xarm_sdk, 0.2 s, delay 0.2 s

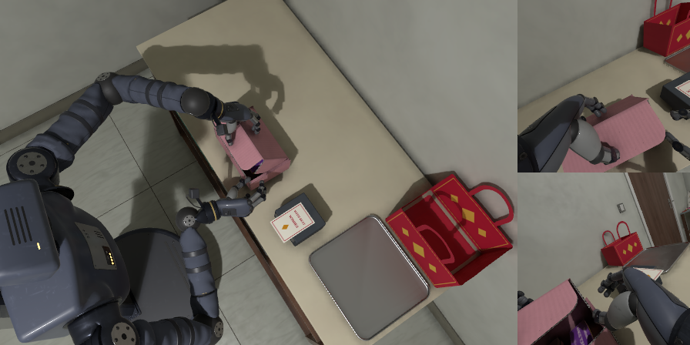R 554 -4 907, 83 45 -34, 54 -81 22, 31, tips 15 24 125, 24 70 125, 7 69 125, -10 40 66, -21 39 59. L 592 129 957, -5 -27 -96, -100 -2 6, 70, tips 16 -4 125, 24 -89 126, 7 -89 125, -10 -40 66, -21 -39 59. Base. Camera 386 -314 2054, 16 27 -95, 86 -50 0
right.set_servo_cartesian([553.6, -4.0, 906.6, 146.7, -65.9, 64.3])
right.set_gripper_position(270)
right.move_thumb(15.2, 23.8, 124.6)
right.move_index(23.9, 69.5, 125.3)
right.move_middle(6.5, 69.0, 125.4)
right.move_ring(-9.8, 40.0, 66.0)
right.move_little(-21.2, 39.4, 58.8)
left.set_servo_cartesian([592.0, 128.8, 957.4, 176.4, -15.5, -87.8])
left.set_gripper_position(620)
left.move_thumb(15.6, -4.3, 124.7)
left.move_index(23.8, -89.2, 125.6)
left.move_middle(6.5, -89.4, 125.4)
left.move_ring(-10.0, -40.3, 66.2)
left.move_little(-21.4, -39.4, 59.3)
base.move(0.0, 0.0, 0.0)

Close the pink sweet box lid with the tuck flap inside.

right.set_servo_cartesian([549.1, -76.5, 921.3, 129.4, -52.1, 80.0])
right.set_gripper_position(269)
right.move_thumb(14.9, 23.3, 124.6)
right.move_index(23.8, 70.2, 125.5)
right.move_middle(6.4, 68.8, 125.3)
right.move_ring(-9.9, 40.0, 65.5)
right.move_little(-20.9, 39.5, 59.0)
left.set_servo_cartesian([592.6, 128.3, 956.8, 176.5, -15.4, -87.8])
left.move_thumb(14.5, -4.7, 124.8)
left.move_index(23.6, -90.1, 125.3)
left.move_middle(6.6, -89.5, 125.4)
left.move_ring(-10.0, -40.5, 66.2)
left.move_little(-21.3, -39.6, 59.3)
base.move(-0.2, 0.0, 0.0)
